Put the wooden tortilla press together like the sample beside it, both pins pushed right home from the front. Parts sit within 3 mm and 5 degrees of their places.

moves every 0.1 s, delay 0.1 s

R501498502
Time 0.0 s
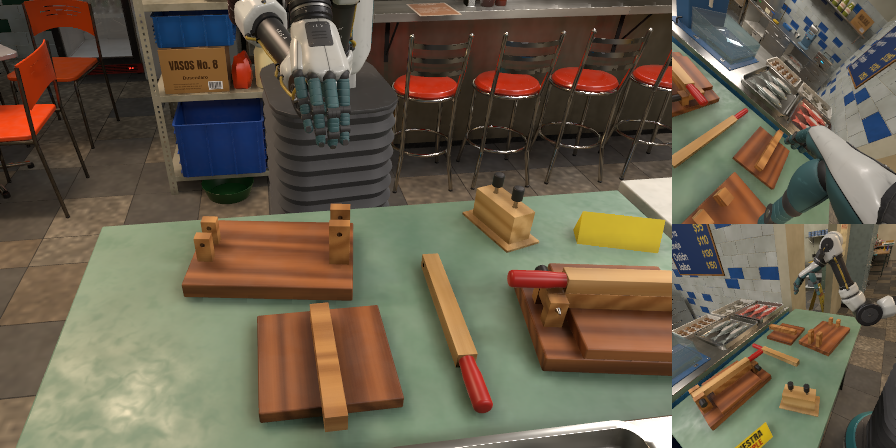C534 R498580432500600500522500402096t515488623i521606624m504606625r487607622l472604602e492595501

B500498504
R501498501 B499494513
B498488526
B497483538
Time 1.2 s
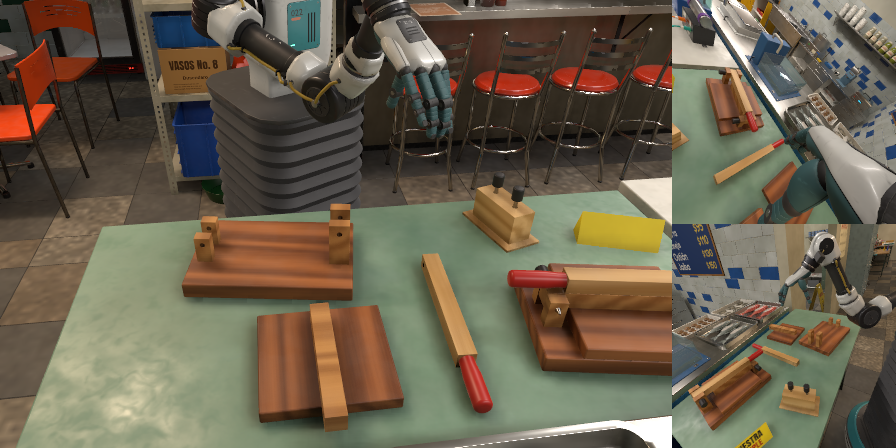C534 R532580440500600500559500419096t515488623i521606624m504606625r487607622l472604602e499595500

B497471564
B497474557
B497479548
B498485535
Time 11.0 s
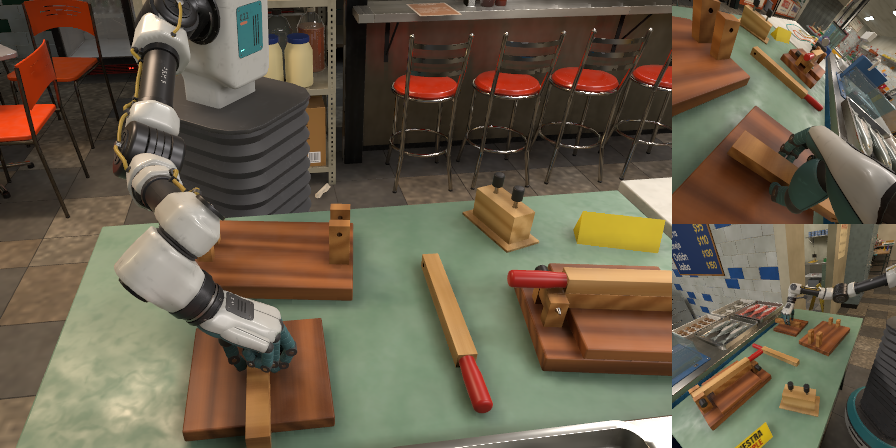C534 R471649379500600500599500511030t515525624i524569625m506569625r490540566l479539559e423602449

Rt500499500i500499500m501500500
Rt500511497i499493498m500494498r500501499l500500499
Rt502523493i498487497m500488496r500500497l500500497
Rt503530489i498483495m499484494l501500497
Rr500500497
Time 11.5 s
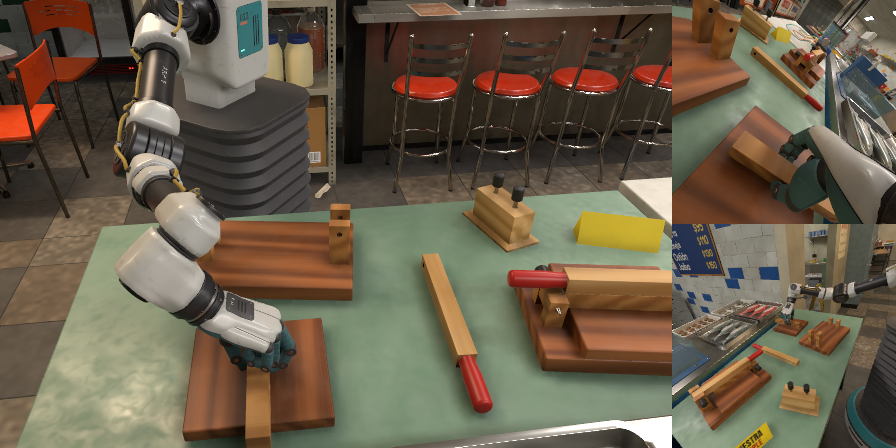C534 R471649379500600500599500511025t515528624i524567625m507567625r490540564l479539557e423602449

R499496502t503530489i498484495m499485494r500500497l501501497
R499493502
R499486502r500500497l500500498
R499476502r500501497l500500498
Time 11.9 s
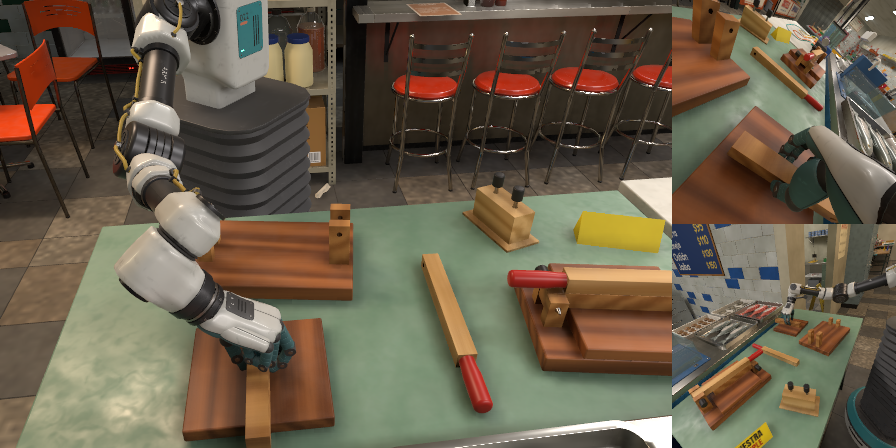C534 R471649379500600500599500511024t515528624i524567625m506567625r490540560l479540554e423602449

R500465503
R500454504
R499449503t503530488r500501498l500501499
R499450502
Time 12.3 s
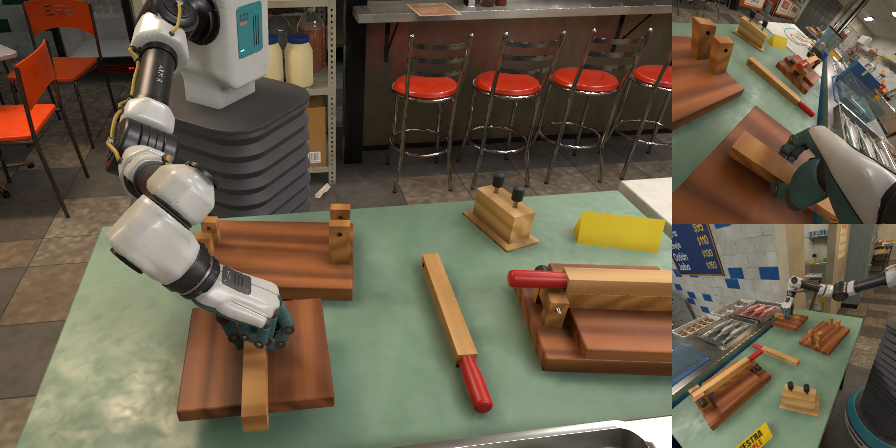C534 R471635379500600500599500512024t515528624i524567625m506567625r490541558l479540553e421600448

R500461503
R500470503r500501499l500501499
R499482503
R499489502
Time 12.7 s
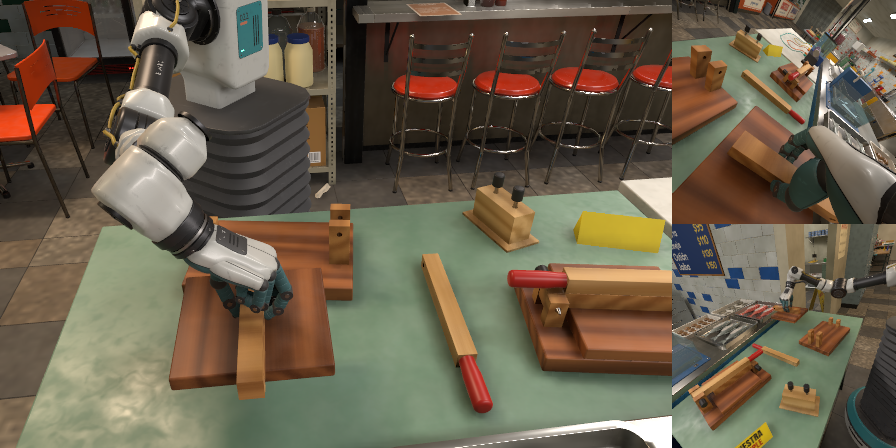C534 R471622379500600500599500511024t515528624i524567625m506567625r490542556l478541551e422595446

hold
R499496503
hold
B500501499
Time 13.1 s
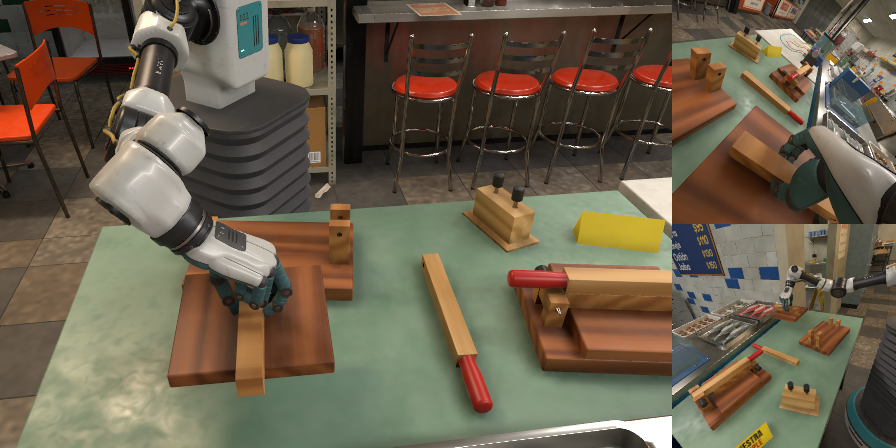C534 R471621379500600500599500511024t515528624i524567625m506567625r490542556l478542551e422594446

R499495503 B501507493
B502518481
B503532466
B505544454
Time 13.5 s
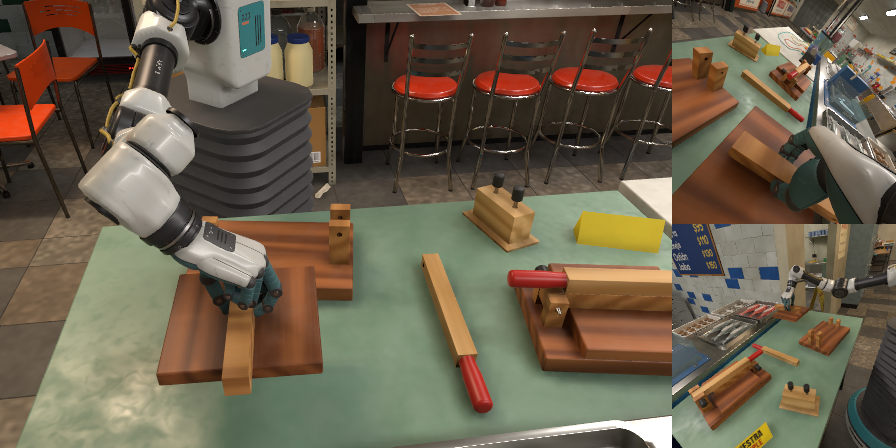C534 R467622381500600501600500508024t515528624i524567625m506567625r490542556l478542551e421594449

B506553445
B508559438
B509562434
B509562433
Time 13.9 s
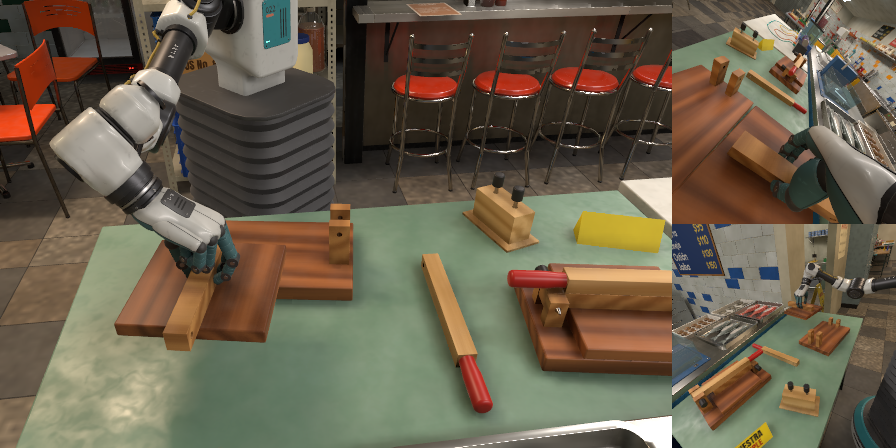C534 R450621398500600500600500490024t515528624i524567625m506567625r490542556l478542551e416594470

B508558437
B507553442
B506544452
B504534463
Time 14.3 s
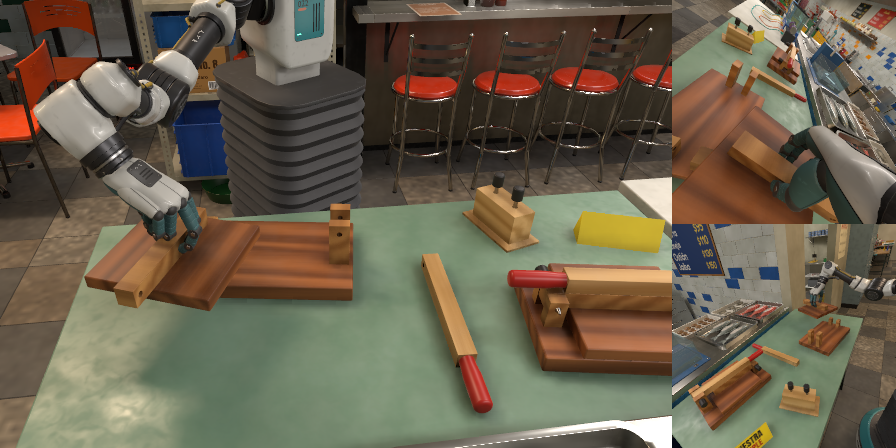C534 R436621417500600500596500472024t515528624i524567625m506567625r490542556l478542551e416594494

B502521477
B501509490
hold
hold
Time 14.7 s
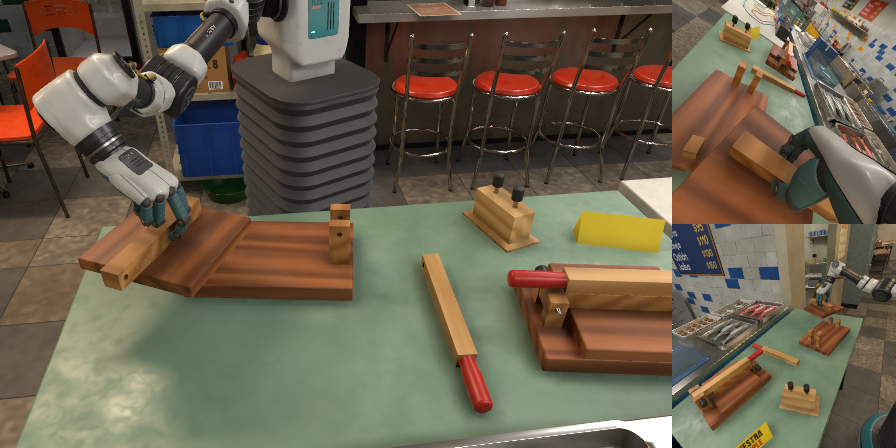C534 R431621423500600500594500466024t515528624i524567625m506567625r490542556l478542551e417594504

hold
hold
hold
hold
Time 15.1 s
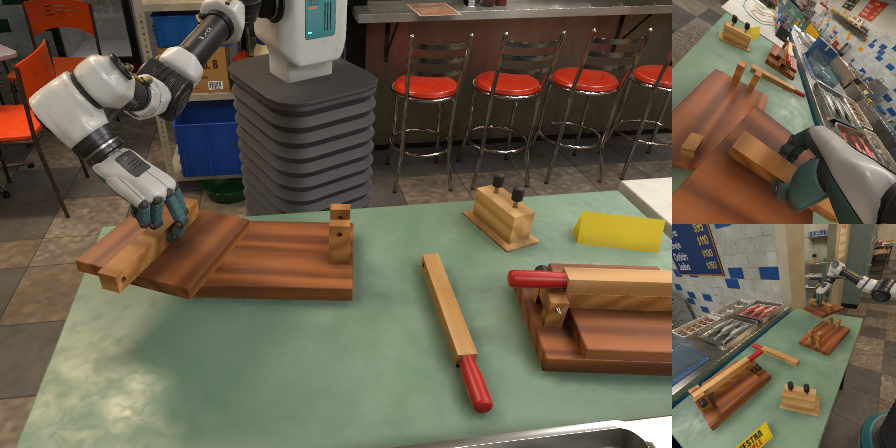C534 R431621422500600500594500467024t515528624i524567625m506567625r490542556l478542551e416594504

hold
hold
hold
hold
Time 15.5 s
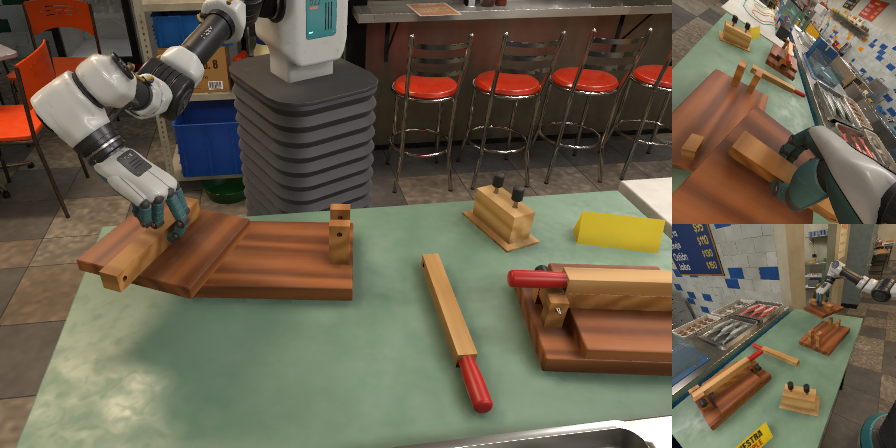C534 R431621423500600500594500467024t515528624i524567625m506567625r490542556l478542551e416594504

R503494505499503500500
R507494508499507500500
R513493512498513499500
R518492516498518498500
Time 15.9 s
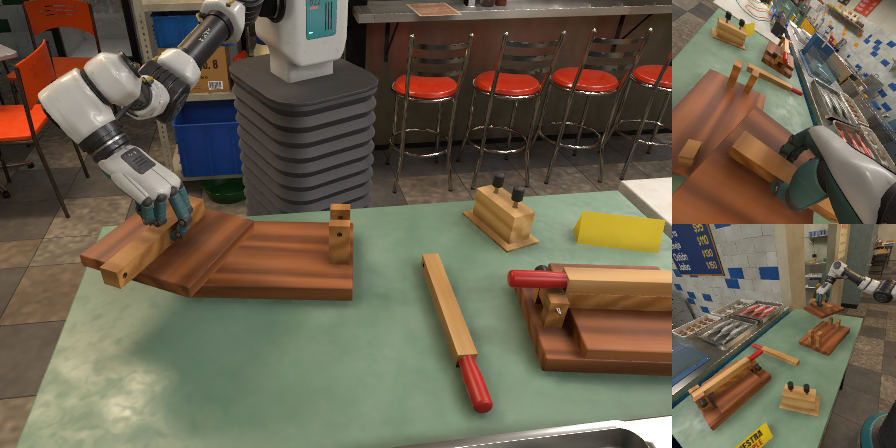C534 R433621424500600499592500460024t515528624i524567625m506567625r490542556l478542551e413596506

R523490520497523498500
R526490521497525498500
R529490522496526497500
R529490522497526497500
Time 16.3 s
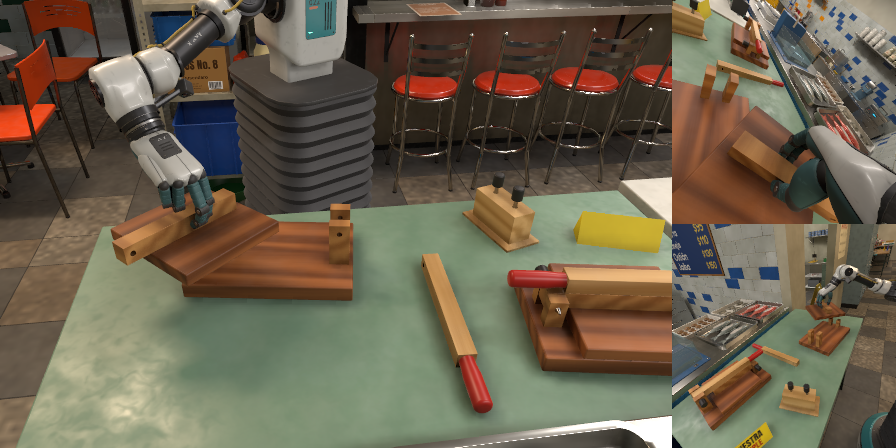C534 R442619431501600495574496433024t515528624i524567625m506567625r490542556l478542551e398600517

R529490522497526497500
R529490521497526497500
R529491521496526497500
R528490520496526497500
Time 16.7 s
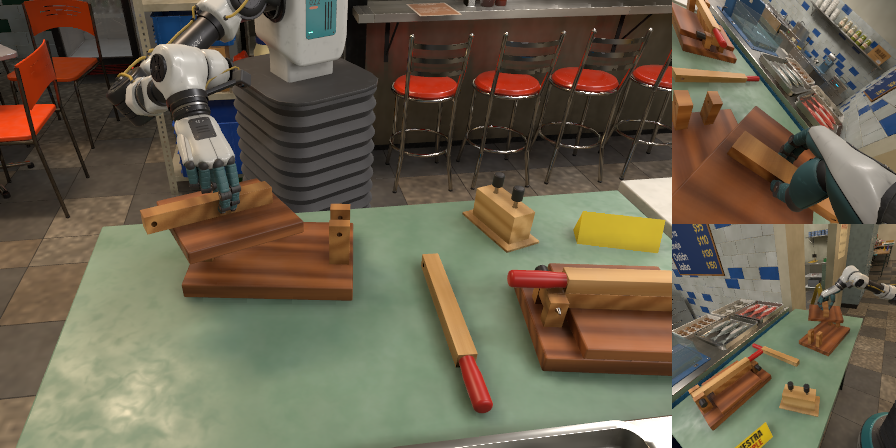C534 R454617439502599489545490411024t515528624i524567625m506567625r490542556l478542551e396605522

R527490519497526498500
R527491519497525498500
R524494518498521499500
R519496516498517499500
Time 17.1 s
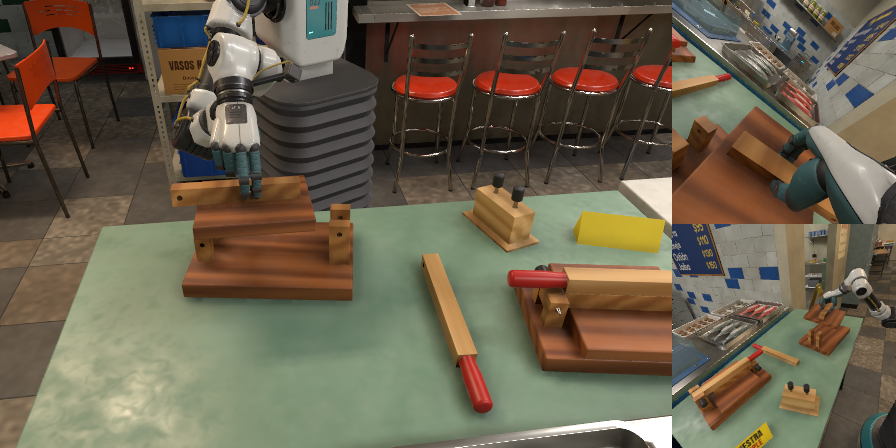C534 R465615445501599484511484402024t515528624i524567625m506567625r490542556l478542551e425627522

R512498511499511500500
R506499506500506500500
hold
hold
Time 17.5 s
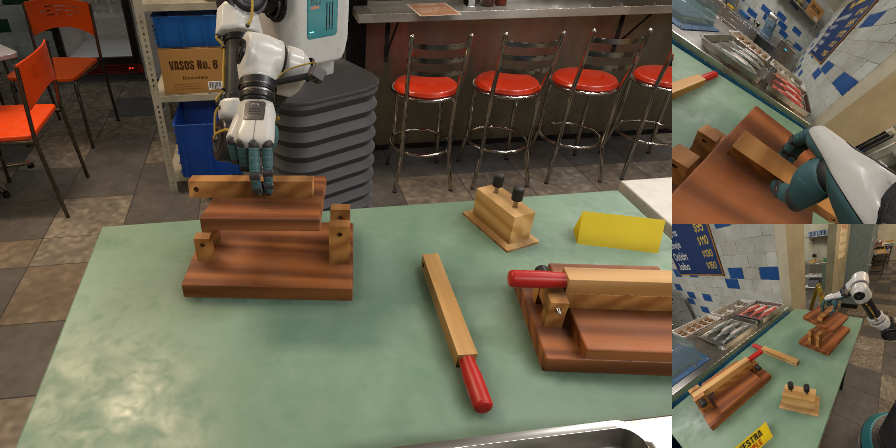C534 R469616449500599483497483402024t515528624i524567625m506567625r490542556l478542551e445633526

R501496502
hold
hold
R502502502499500501500
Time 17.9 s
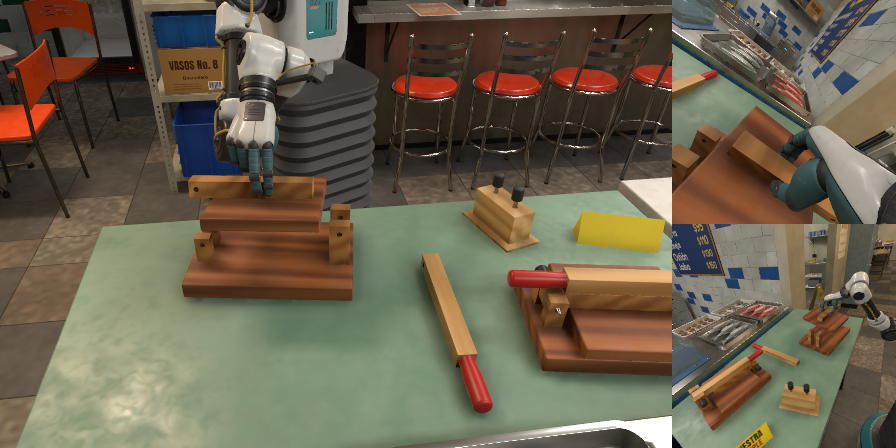C534 R469616448500599483497483401024t515528624i524567625m506567625r490542556l478542551e445633526

R502509501498501501500
R502517501
R500520501499500500500
R500522502t501530488r499501500
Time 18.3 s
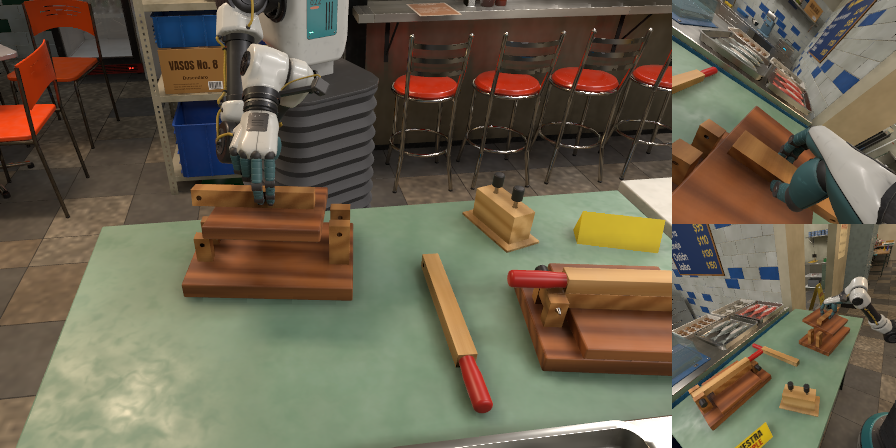C534 R470622448499598482496482402024t516528624i524567625m506567625r490542556l478542551e446636529

R500519502
R501515502
R501511502
R500507502
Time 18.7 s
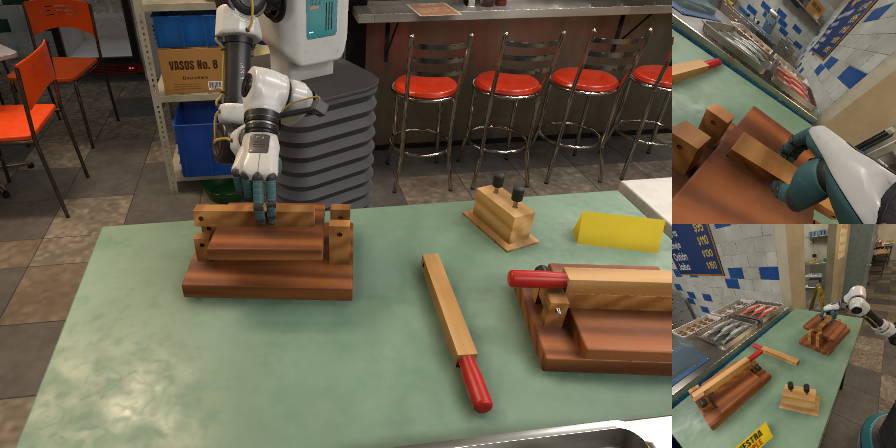C534 R470631448499598482497482402024t514528624i524567625m506567625r490543556l478542551e443639535

R500504502
R500501503
R501499504
R501498506500500500500
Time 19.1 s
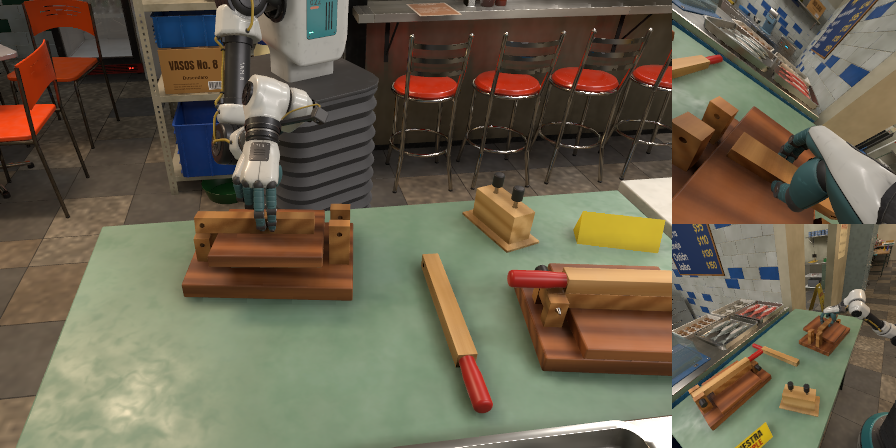C534 R470635449499598482497482402024t514528624i524567625m506567625r489543556l478542551e442640537

R501497506501500500500t504530488
R500499503504500500500
R500500500507500500500
R500502498508500500500
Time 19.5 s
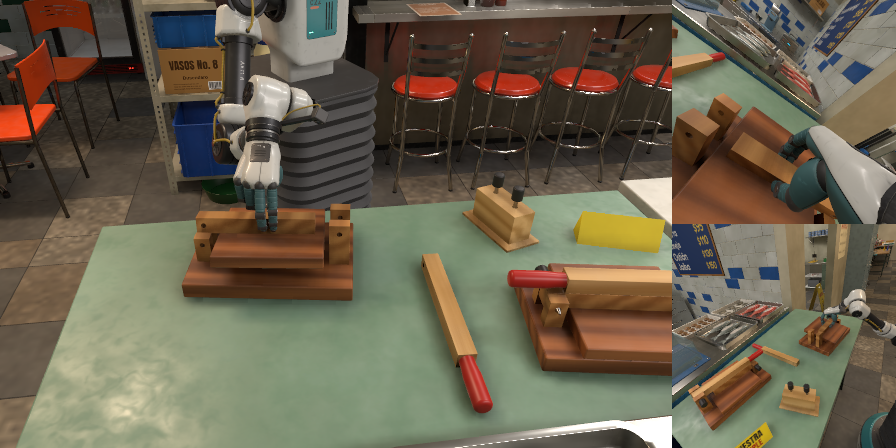C534 R470636450499599485497485401024t514528624i524567625m506567625r489543556l478542551e442641538

R501502498507500500500
R500504498507500500500
R500504498506500500500
R500504499
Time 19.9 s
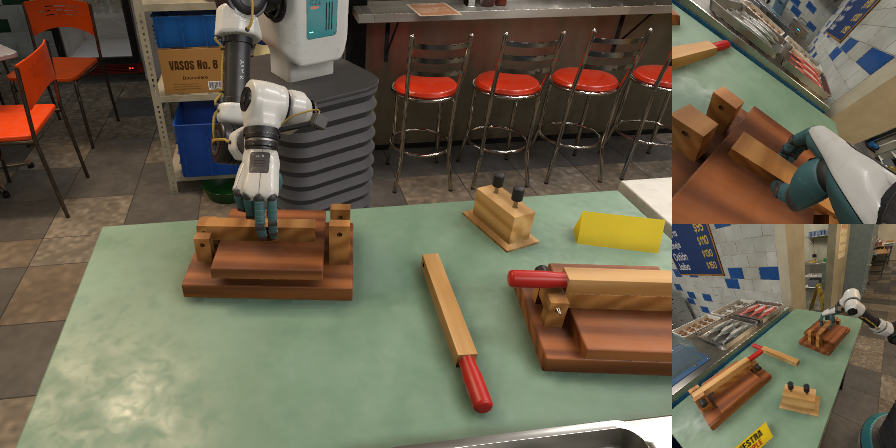C534 R470639449499600497497497400024t515528624i524567625m506567625r489543556l478542551e442638534

R500504500501500500500
hold
R501498502
hold
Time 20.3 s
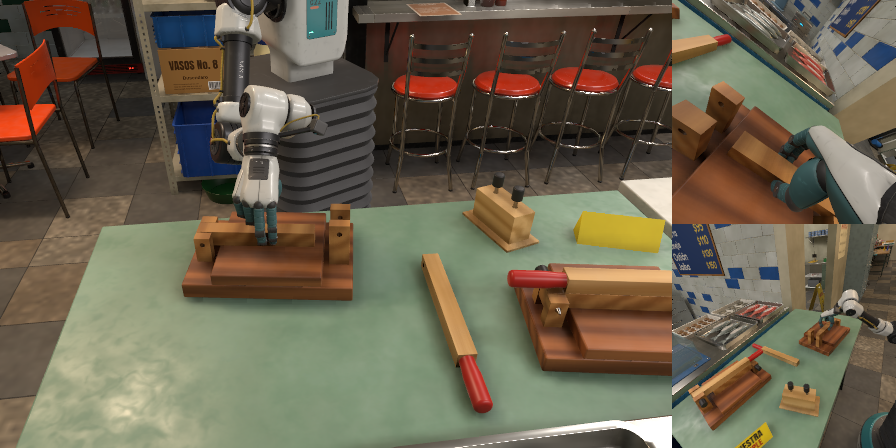C534 R470641448499600498497498400024t515528624i524567625m506567625r489543556l478542551e442638533

hold
R500496501
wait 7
R500498502t503522493i499489497m500489496
Rt501506498i500497499m500497499
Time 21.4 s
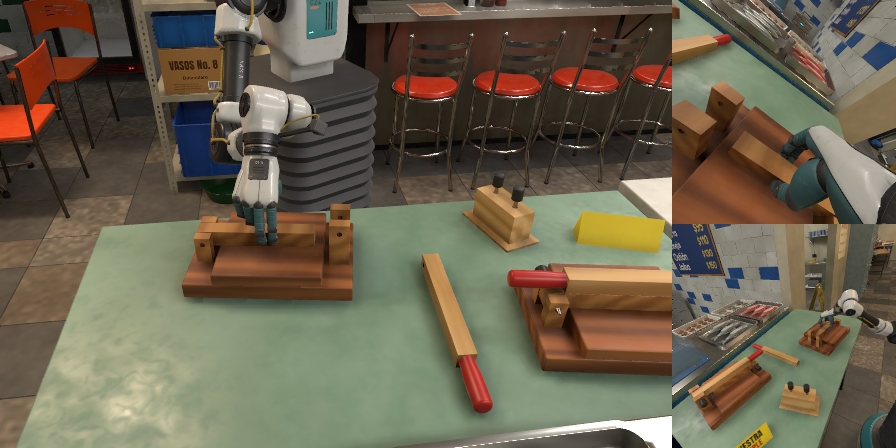C534 R469641448499600499497499400024t515528624i524567625m506567625r489543556l478542551e442638533

Rt500499500i500501500m500501500
R501498501t500497500i500503500m500503500
Rt500494500i500505500m500505500
Rt500491500i500509500m500508500r500498504l500499501
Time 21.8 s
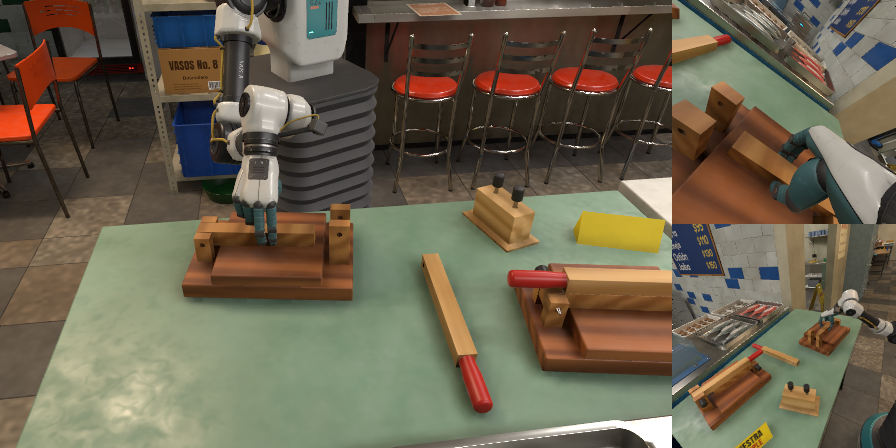C534 R469641448499600498497498400029t515525624i524569625m507569625r489543556l478542551e442638533

Rt500493500i500505500m500505500r500499504l501498505
Rt500497500r500499507l501499504
Rr500499505
R501495502r500499505l501498503
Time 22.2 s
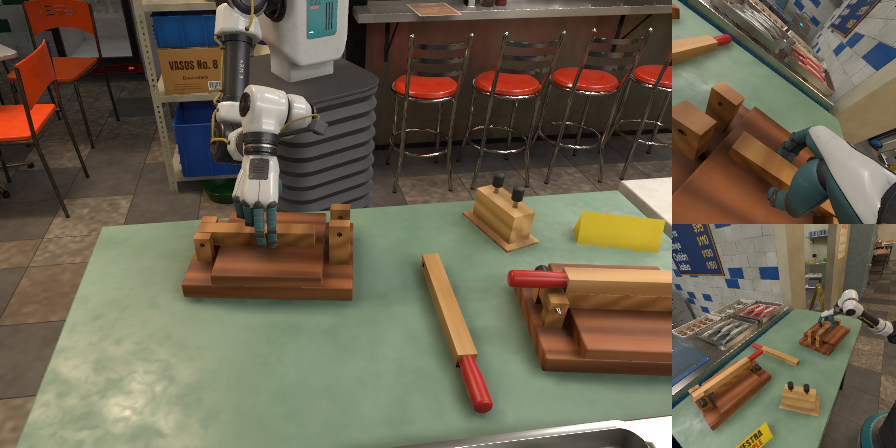C534 R469641448499600498497498400043t515518624i524576625m507576625r490541561l478540555e442638533

R501491502r500500502l501498503
R501480502r500500502
R500471501l500500501
R500463501l500501501
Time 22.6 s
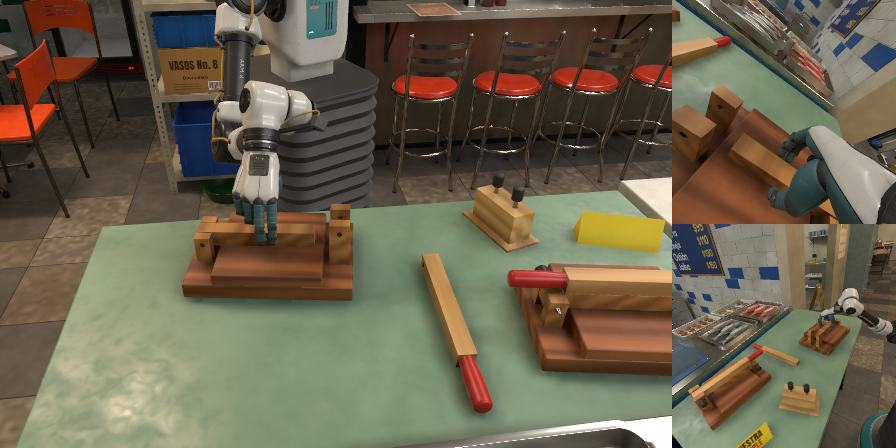C534 R470638448499600499497499400043t515518624i524576625m507576625r490540565l479538558e443637531

R500463501
R500468501l500501501
R500478501
R500488501
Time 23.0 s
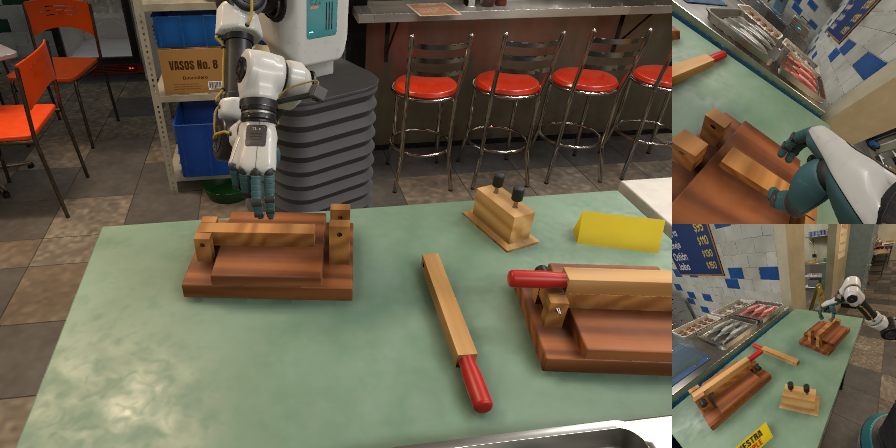C534 R470624448499600498497498400043t515518624i524576625m507576625r490540566l479539559e445632524

hold
R501498502
hold
hold
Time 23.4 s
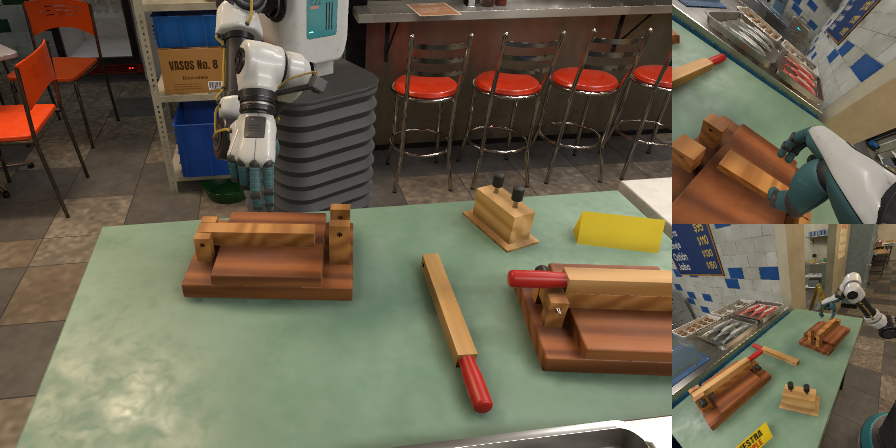C534 R469622448499600499497499400043t515518624i524576625m507576625r490540566l478539559e446631523

B503501502
B511503507
B521505514
R504500498501500500500 B530508521
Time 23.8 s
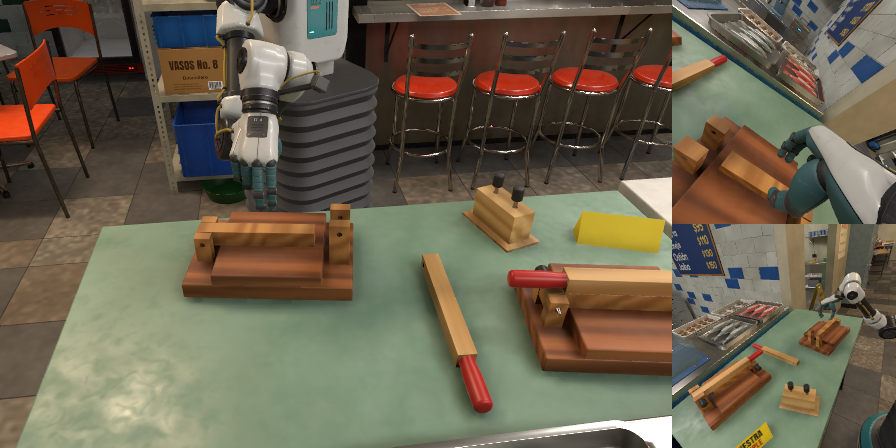C534 R472621448500600498498498400043t515518624i524576625m507576625r490540566l478539559e449631521

B537511526
B540512528
B541512529
B538511527
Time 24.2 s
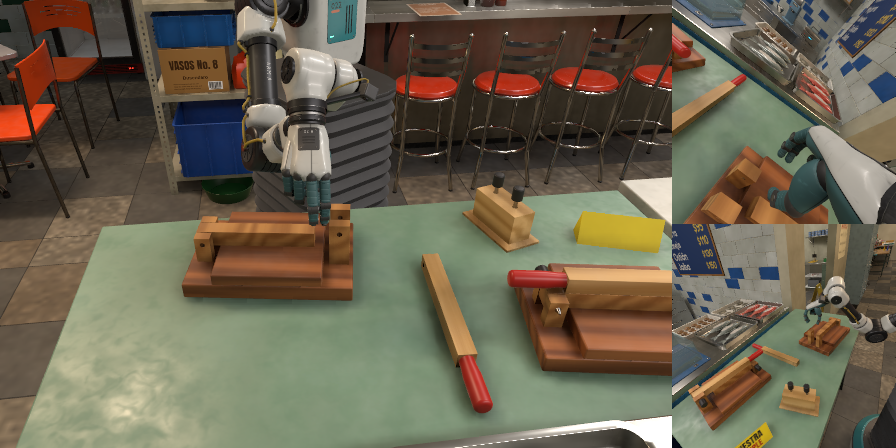C534 R496622436500600499505499400043t515518624i524576625m507576625r490540566l478539559e467631509

B533509523
B526507518
B517504512
hold
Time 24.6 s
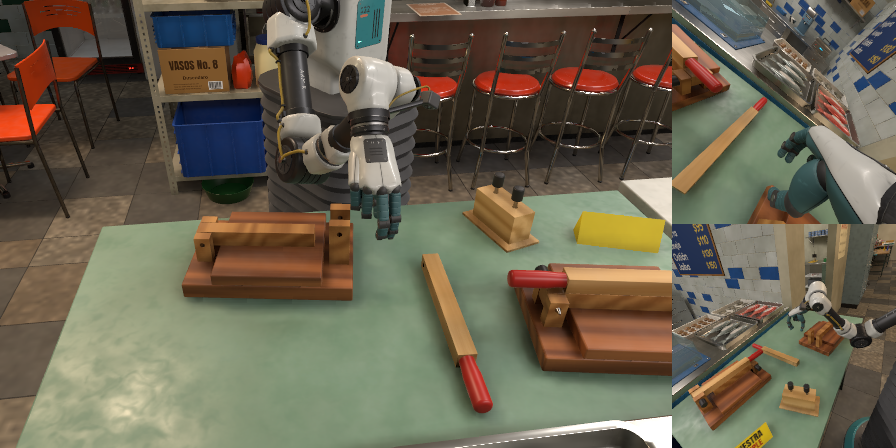C534 R520622428499600499512499401043t515518624i524576625m507576625r490540566l478539559e484631498

hold
hold
hold
hold
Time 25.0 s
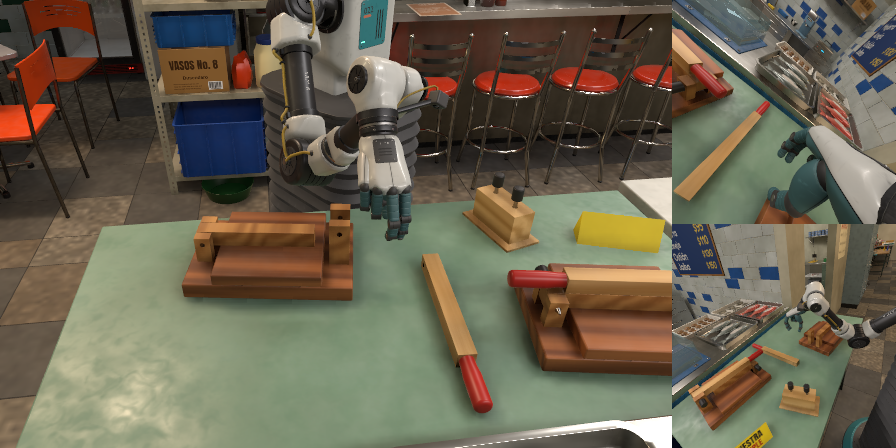C534 R521621427500600499513499401043t515518624i524576625m507576625r490540566l478539559e486631497

hold
hold
hold
hold
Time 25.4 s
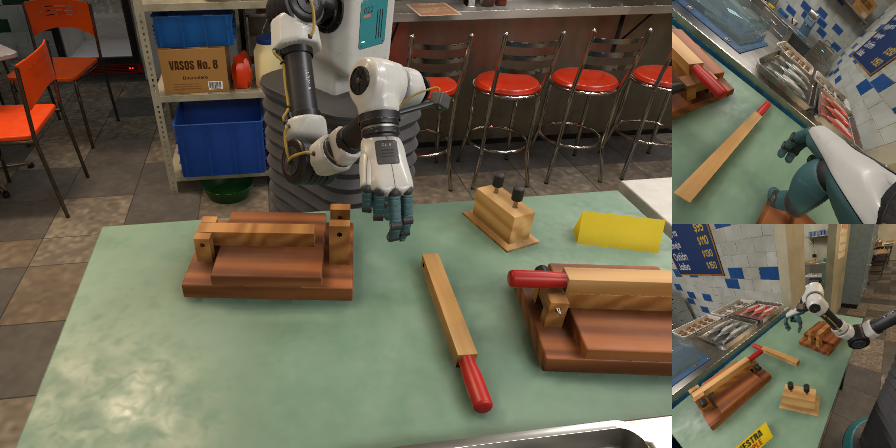C534 R522622427500600499513499401043t515518624i524576625m507576625r490540566l478539559e487631497

hold
R501498501500499500500
R503500500500496500500
R506502498500491500500
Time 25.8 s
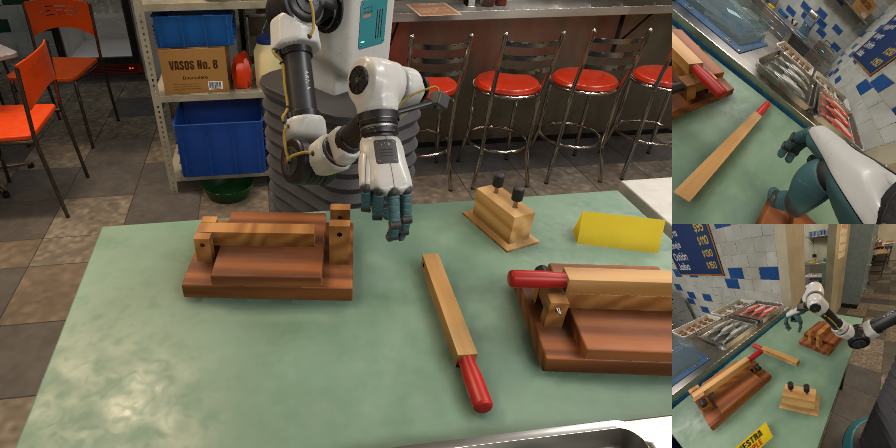C534 R522622427500600499513499401043t515518624i524576625m507576625r490540566l478539559e487631497

R510506495500483500500
R514510492500475500500
R517513489500468500500
R520514488500464500500
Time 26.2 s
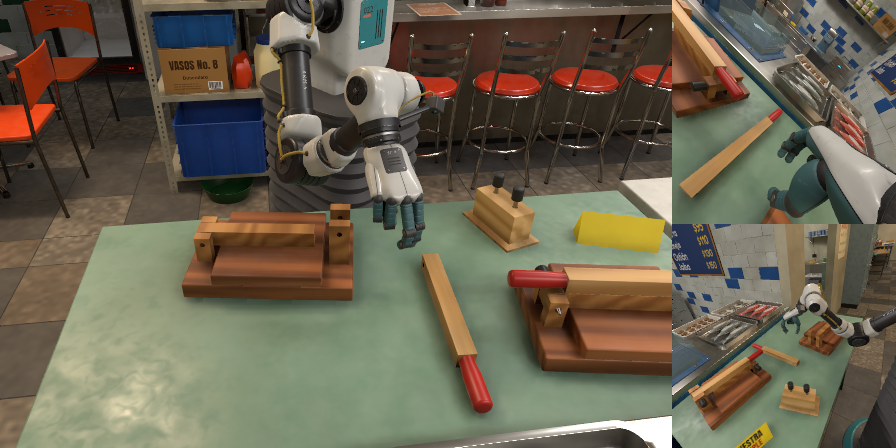C534 R526625424499600499535500406043t515518624i524576625m507576625r490540566l478539559e483630495

R522514487500463499500
R522514487500462499500
R522514487500462499500
R522514487499462499500
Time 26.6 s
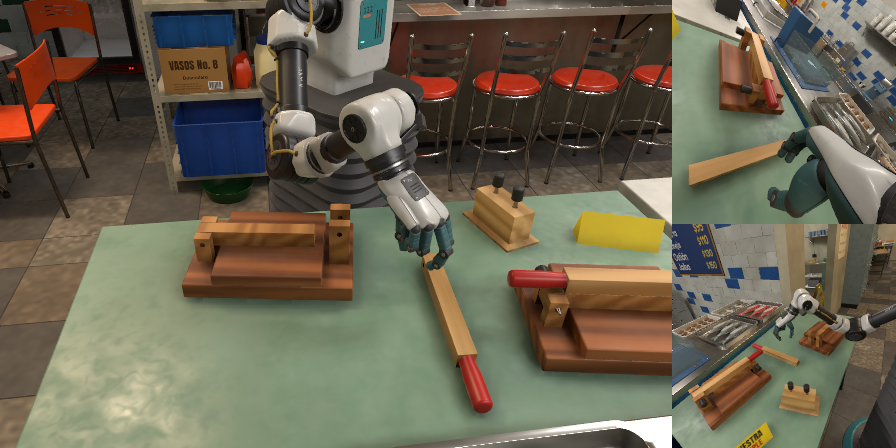C534 R534632419499600500576501436043t515518624i524576625m507576625r490540566l478539559e480625490

R522515487499462499500
R520515488500464500500
R517514490500470500500
R514513493499476500500
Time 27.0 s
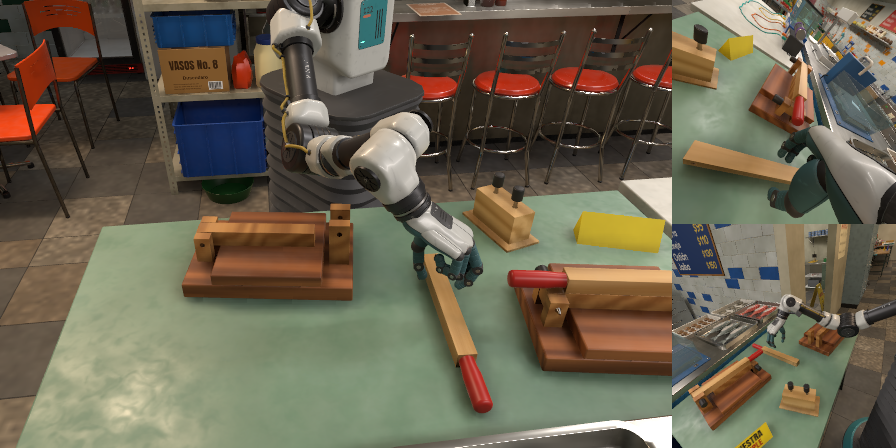C534 R542639413499600500599501483043t515518624i524576625m507576625r490540566l478539559e490615483

R508511497499485499500
R503507500499492500500
R500503501
hold
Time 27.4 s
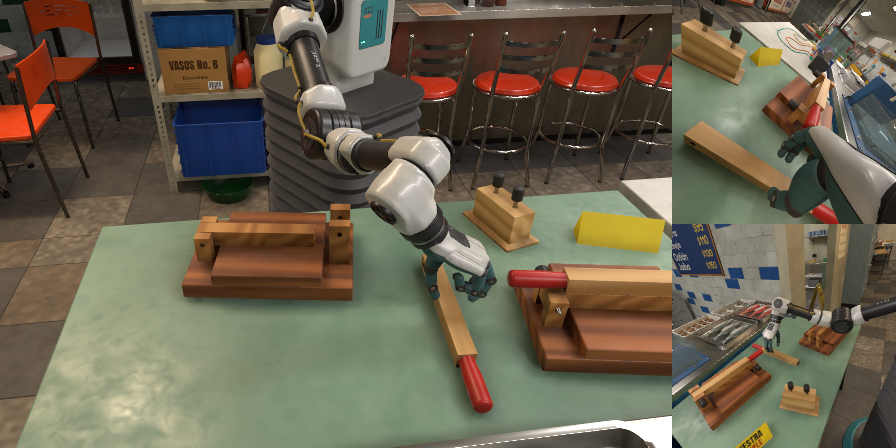C534 R546644410500600500600500507043t515518624i524576625m507576625r490540566l478539559e498607480

hold
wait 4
R499498501
hold
hold
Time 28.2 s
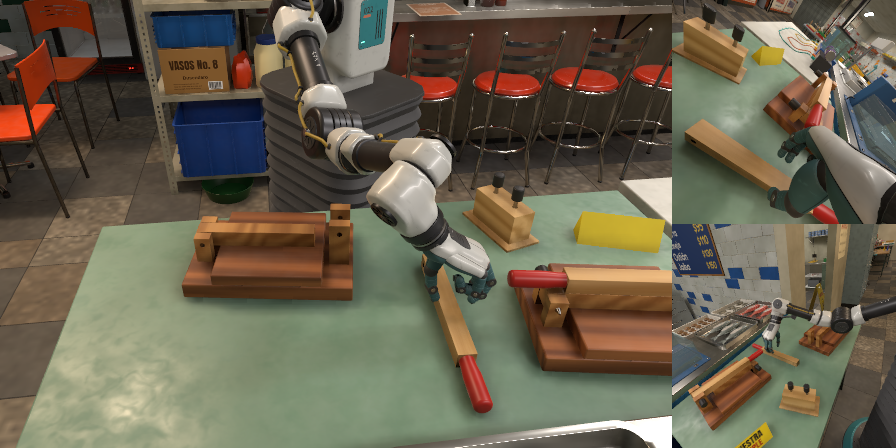C534 R546644410500600500600501508043t515518624i524576625m507576625r490540566l478539559e498606480

hold
R500501502
R500504502500500499500
R501510503
R500513502
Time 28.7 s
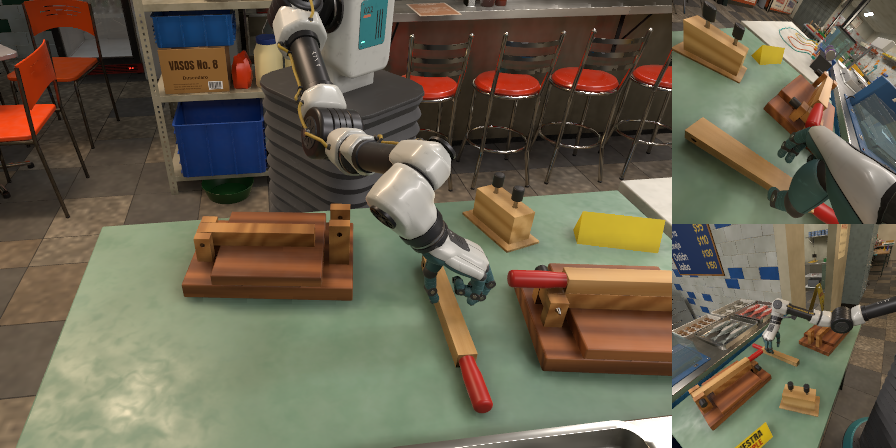C534 R546645410500600500600500508043t515518624i524576625m507576625r490540566l478539559e498607480

R500515502
R500515502
R500511502500500500500
R500506502
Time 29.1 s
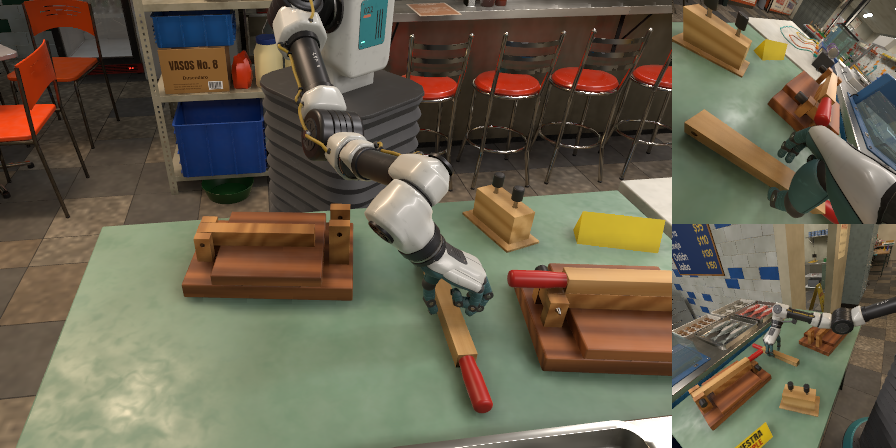C534 R546652410500600500600500508043t515518624i524576625m507576625r490540566l478539559e498608480

R500501502
hold
hold
hold
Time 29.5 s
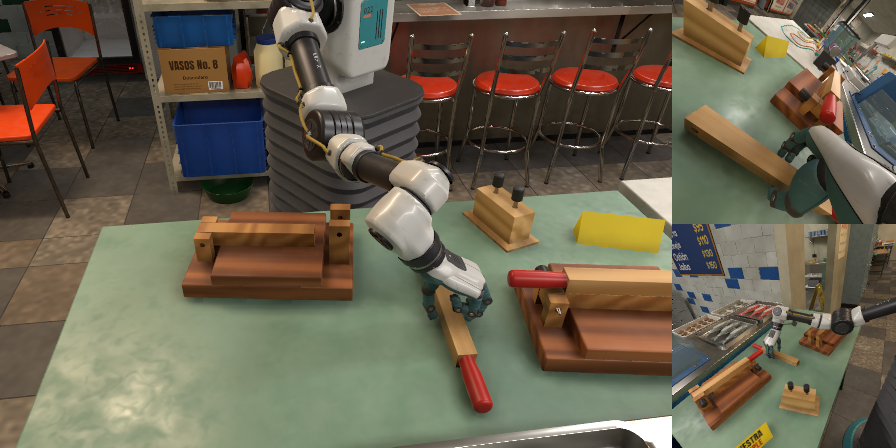C534 R546654410500600500600500508043t515518624i524576625m507576625r490540566l478539559e499608481

Rt500504500i500495500m500495500
hold
Rt500504500i500495500m500495500
Rt500504500i500495500m500494500
Ri500495500m500495500
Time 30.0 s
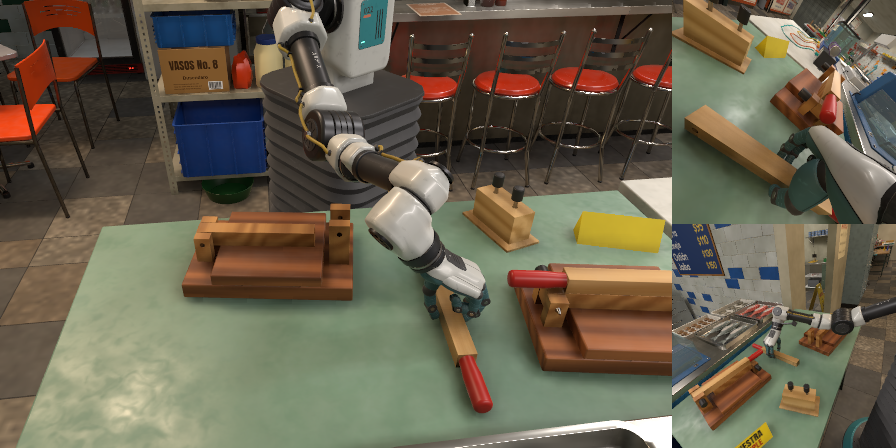C534 R546654410500600500600500508033t515522624i524570625m507570626r490540566l478539559e499608481

Rt500503500i500495500m500494500
Rt500504500i500495500m500499500
Ri499498499m500497498
Rt501514497i499494498m499493497r500500497l500500498
Rt502523493i498490497m499489496l501500497
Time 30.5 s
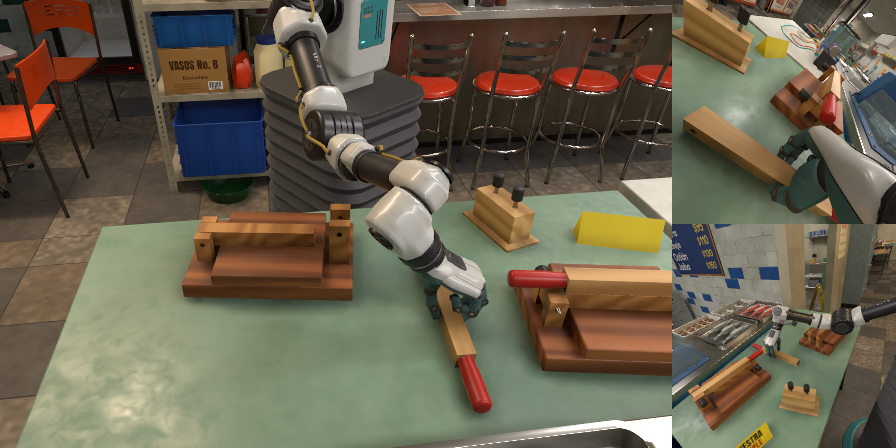C534 R546654410500600500600500508027t515524625i524566626m507566626r490540566l478539559e499608481

R500496501t502525492i498488497m499488496r500500497
R500492501t502525492i498487496m500487495r500500497l501501497
R500483502i499486496r500500497
R500472502r500500497l500500498
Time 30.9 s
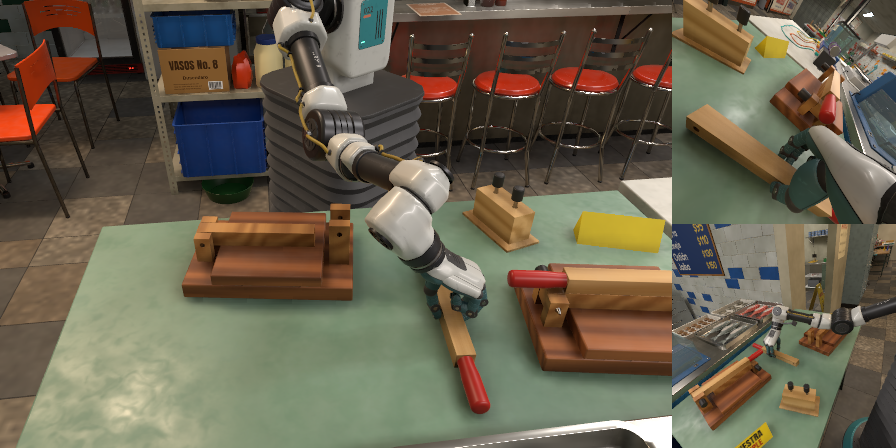C534 R546654410500600500600500508024t515526624i523565625m506565625r490540563l479540556e499608480

R499461502m499487495r500501497l500500498
R500450502
R500443502r500501497l500501498
R501443502
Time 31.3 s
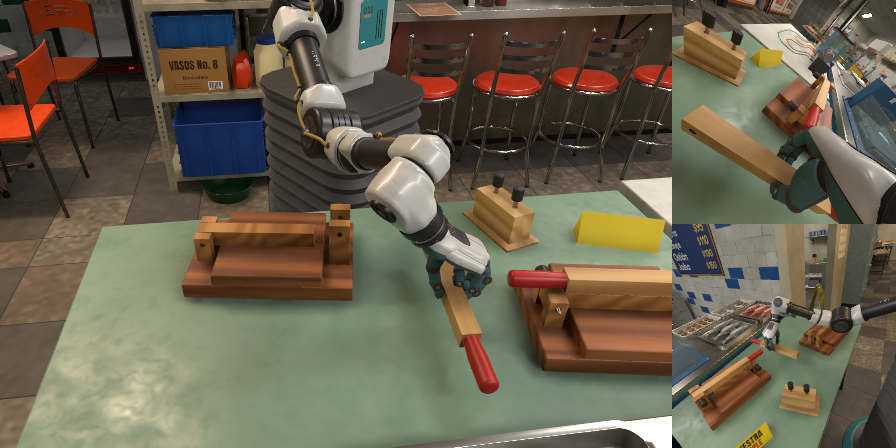C534 R546640410500600500600500508024t515525624i524565625m507565625r490541559l479540553e498606479

R500453502
R500465502i498488496r500501499l500501499
R499480502
R500490502
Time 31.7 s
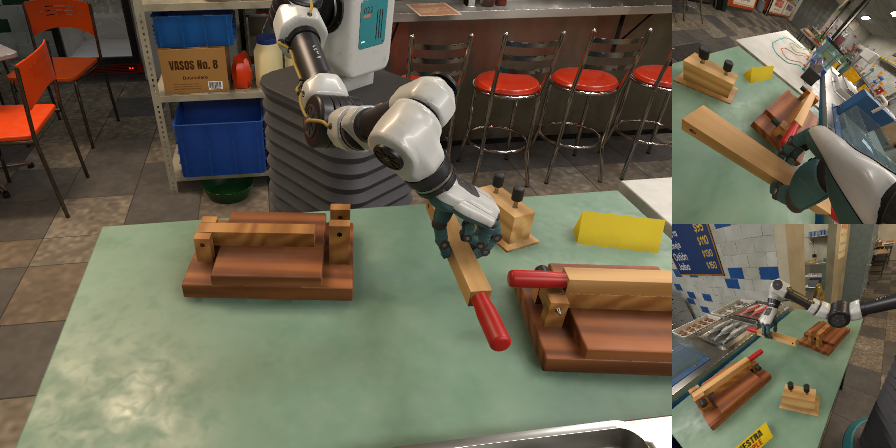C534 R546621410500600500600500508024t515525624i524565625m507565625r490542557l478541552e499599476

hold
hold
hold
B498502498
